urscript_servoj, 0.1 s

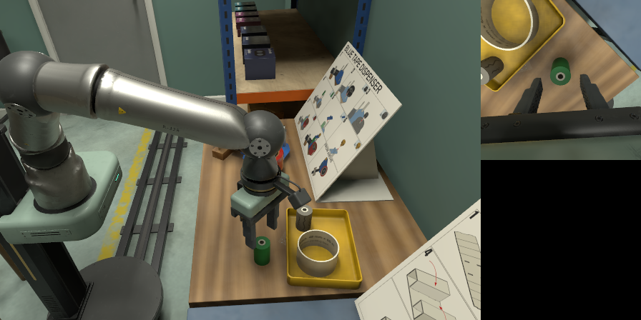R joints 57 45 50 79 -35 72 -140, 570 -276 86, 0 0 -100, -70 -71 0, 54. Torso joints 390. Base. Camera 539 -724 589, 0 81 -59, 100 -3 -5
servoj([0.9917, 0.7869, 0.8676, 1.3736, -0.6070, 1.2528, -2.4493])
rq_move(130)
set_torso([0.390])
set_base([0.000, 0.000, 0.0000])

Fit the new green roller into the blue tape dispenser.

servoj([1.0013, 0.8142, 0.8825, 1.3953, -0.6414, 1.2276, -2.4243])
set_torso([0.391])
